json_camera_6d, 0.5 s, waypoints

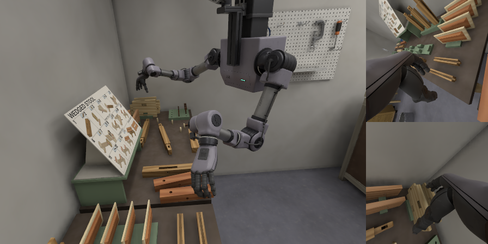R -309 -244 1470, 6 90 43, -72 -26 64, 96, tips 15 -12 123, 26 105 124, 5 106 125, -16 106 122, -40 102 103. L 78 219 654, 27 93 26, 53 -37 76, 56, tips 15 -11 124, 24 -82 126, 5 -82 125, -14 -82 122, -36 -83 109. Base. Camera 1416, -5 -91 -40
{"right": {"position": [-0.309, -0.244, 1.470], "rotation": [-0.693, 0.351, -0.630, -0.718, -0.263, 0.644], "gripper": 0.096, "thumb": [0.015, -0.012, 0.123], "index": [0.026, 0.105, 0.124], "middle": [0.005, 0.106, 0.125], "ring": [-0.016, 0.106, 0.122], "little": [-0.040, 0.102, 0.103]}, "left": {"position": [0.078, 0.219, 0.654], "rotation": [-0.801, 0.067, 0.596, 0.534, -0.373, 0.759], "gripper": 0.056, "thumb": [0.015, -0.011, 0.124], "index": [0.024, -0.082, 0.126], "middle": [0.005, -0.082, 0.125], "ring": [-0.014, -0.082, 0.122], "little": [-0.036, -0.083, 0.109]}, "base": [0.000, 0.000, 0.000]}

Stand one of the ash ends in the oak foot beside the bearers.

{"right": {"position": [-0.300, -0.232, 1.468], "rotation": [-0.723, 0.361, -0.589, -0.680, -0.219, 0.700], "gripper": 0.096, "thumb": [0.015, -0.012, 0.123], "index": [0.026, 0.105, 0.124], "middle": [0.005, 0.106, 0.125], "ring": [-0.016, 0.106, 0.122], "little": [-0.040, 0.102, 0.103]}, "left": {"position": [0.078, 0.219, 0.654], "rotation": [-0.801, 0.066, 0.596, 0.534, -0.373, 0.759], "gripper": 0.057, "thumb": [0.015, -0.011, 0.124], "index": [0.024, -0.082, 0.126], "middle": [0.005, -0.082, 0.125], "ring": [-0.014, -0.082, 0.122], "little": [-0.036, -0.083, 0.109]}, "base": [0.000, 0.000, 0.000]}
